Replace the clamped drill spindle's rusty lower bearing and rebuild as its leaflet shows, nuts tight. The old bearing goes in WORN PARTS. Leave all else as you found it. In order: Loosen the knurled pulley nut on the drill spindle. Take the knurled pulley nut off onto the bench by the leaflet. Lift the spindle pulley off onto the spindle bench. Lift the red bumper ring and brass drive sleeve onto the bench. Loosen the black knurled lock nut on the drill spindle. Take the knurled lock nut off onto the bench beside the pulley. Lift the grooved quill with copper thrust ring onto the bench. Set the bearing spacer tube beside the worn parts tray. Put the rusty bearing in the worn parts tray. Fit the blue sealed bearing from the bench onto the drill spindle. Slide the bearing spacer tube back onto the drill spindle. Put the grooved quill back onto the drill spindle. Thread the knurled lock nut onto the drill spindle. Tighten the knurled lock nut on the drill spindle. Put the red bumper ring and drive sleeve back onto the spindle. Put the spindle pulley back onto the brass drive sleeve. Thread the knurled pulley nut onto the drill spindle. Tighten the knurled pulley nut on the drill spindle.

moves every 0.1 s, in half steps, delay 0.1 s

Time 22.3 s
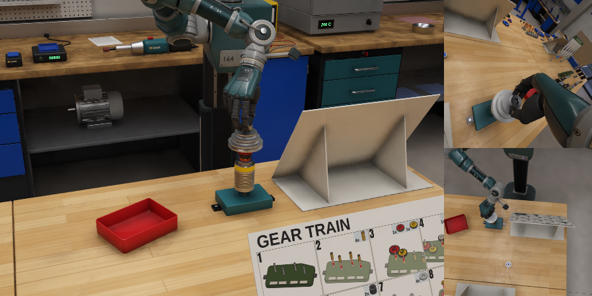C524 R519622561500600500466500406025t515526624i524566625m506565625r490541559l479540553e456540601

R503498504500390500500r500501498l500501498e394532522
R501500503500396500500
R500498504498410499500e429534519
R503498504500422500500
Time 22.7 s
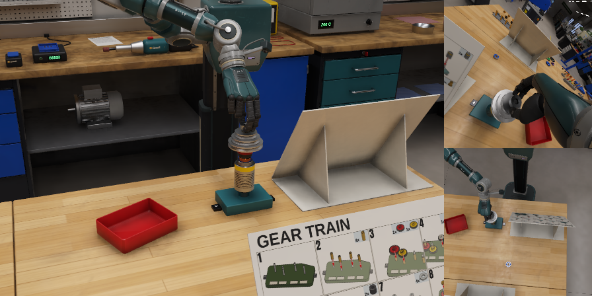C524 R519622561499600500544500410025t515526624i524566625m506566625r490542557l478541551e434546606

R503500504500428500500e455554501
R501500503500430500500e461568492
R501500503502430501500e473576487
R503500504502428501500e485590480
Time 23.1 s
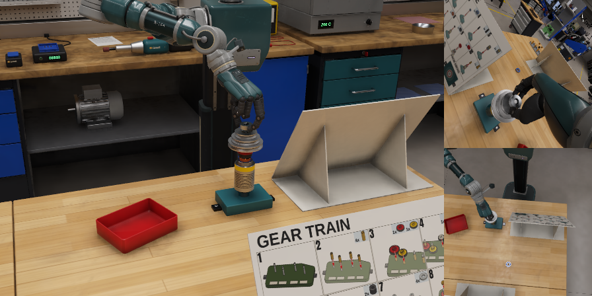C524 R519622561500600499584500446025t515526624i524566625m506566625r490542556l478541551e425555606

R500500504500420500500e499596475
R500500504500414500500e519592469
R500502504501406503500e542574465
R500502504501398503500
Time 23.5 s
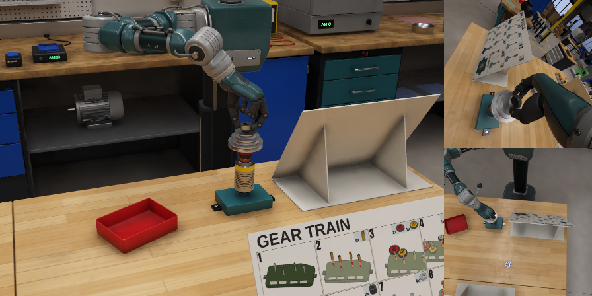C524 R519622561500600500600500504025t515526624i524566625m506566625r490542556l478541551e425574601

R500502504500392500500
R502502505500388500500e598506459
R502500505499388502500e607488463
R502500505498390504500
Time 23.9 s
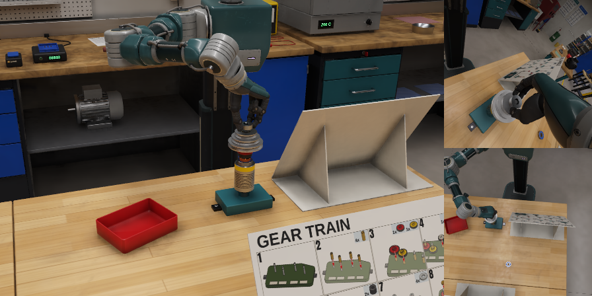C524 R519622561501600500565499576025t514526624i524565625m506565625r490542556l478541551e441581592

R502500505498390504500e603478481
R502500505498390504500e599454488
R502500505497392505500e590424502
R502500505496396505500e582410511
